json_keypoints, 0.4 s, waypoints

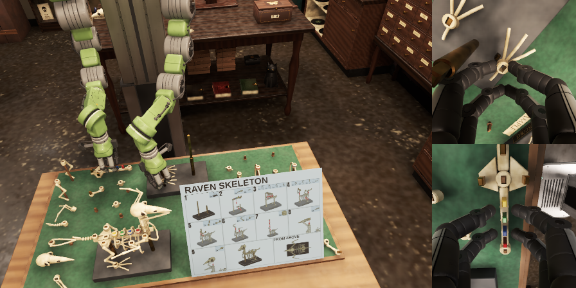R 430 -153 52, -1 1 -100, -100 1 1, 19, tips 18 -18 146, 18 17 146, -18 17 146, -18 -17 146. L 581 45 82, 4 7 -100, 79 60 7, 10, tips 18 11 145, 18 -15 146, -18 -4 146, -18 6 146. Base. Camera 1360 178 979, -72 8 -69, 14 99 -4
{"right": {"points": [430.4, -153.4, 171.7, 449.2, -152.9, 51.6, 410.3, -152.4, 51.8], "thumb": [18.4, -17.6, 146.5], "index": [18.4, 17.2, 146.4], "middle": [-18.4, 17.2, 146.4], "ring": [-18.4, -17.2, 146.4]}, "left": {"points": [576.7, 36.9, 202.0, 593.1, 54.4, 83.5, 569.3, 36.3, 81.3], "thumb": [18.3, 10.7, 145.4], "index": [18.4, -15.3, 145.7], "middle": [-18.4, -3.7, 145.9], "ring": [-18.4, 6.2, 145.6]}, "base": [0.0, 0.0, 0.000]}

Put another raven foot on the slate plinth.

{"right": {"points": [430.3, -153.5, 171.7, 449.2, -153.1, 51.6, 410.2, -152.7, 51.8], "index": [18.4, 17.6, 146.5], "middle": [-18.4, 17.6, 146.5], "ring": [-18.4, -17.6, 146.5]}, "left": {"points": [574.1, 37.4, 197.3, 585.9, 51.1, 78.2, 569.9, 39.2, 76.9], "thumb": [18.3, -6.9, 135.9], "index": [18.4, 12.6, 131.8], "middle": [-18.4, 23.2, 128.9], "ring": [-18.4, -20.6, 129.7]}}
